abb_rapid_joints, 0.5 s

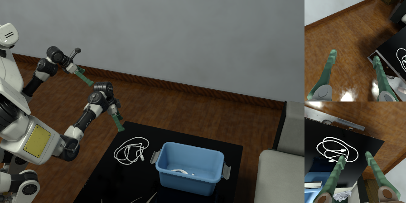R joints 75 -11 -32 81 -13 -98 64, 711 5 132, 32 0 -95, 30 95 10, 70. L joints 52 2 5 130 3 -99 -8, 651 349 248, 65 7 -76, 2 -100 -7, 124. Torso joints 156. Camera 144 -1433 1317, 39 73 -56, 89 -46 2
T_ROB_R: MoveAbsJ [75.3,-10.7,-31.6,80.9,-13.1,-98.1,64.5], vmax, fine, tool0;
T_ROB_R: g_MoveTo 70.4;
T_ROB_L: MoveAbsJ [52.3,2.2,5.1,130.0,3.3,-98.6,-8.1], vmax, fine, tool0;
T_ROB_L: g_MoveTo 124.0;
Set_torso [155.7];

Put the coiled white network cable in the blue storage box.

T_ROB_R: MoveAbsJ [75.3,-10.8,-31.6,81.0,-13.5,-98.2,63.5], vmax, fine, tool0;
T_ROB_R: g_MoveTo 106.4;
